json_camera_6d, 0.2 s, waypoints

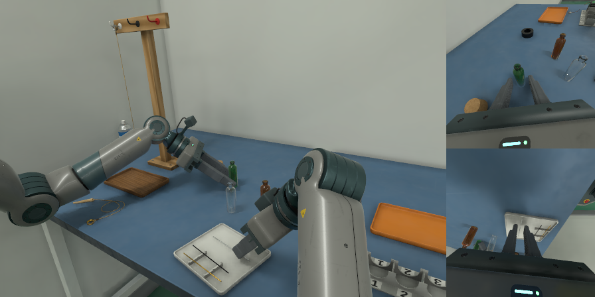R 42 192 568, -37 58 72, -73 29 -61, 18. L 24 92 858, 81 55 17, -5 36 -93, 44. Camera 418, -7 -93 -36
{"right": {"position": [0.042, 0.192, 0.568], "rotation": [0.572, 0.756, -0.318, -0.732, 0.294, -0.615], "gripper": 0.018}, "left": {"position": [0.024, 0.092, 0.858], "rotation": [0.577, -0.750, -0.324, -0.053, 0.362, -0.931], "gripper": 0.044}}

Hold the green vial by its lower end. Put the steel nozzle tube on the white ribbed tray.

{"right": {"position": [0.045, 0.154, 0.547], "rotation": [0.571, 0.756, -0.319, -0.732, 0.293, -0.615], "gripper": 0.030}, "left": {"position": [0.023, 0.090, 0.858], "rotation": [0.576, -0.750, -0.325, -0.052, 0.363, -0.930], "gripper": 0.044}}
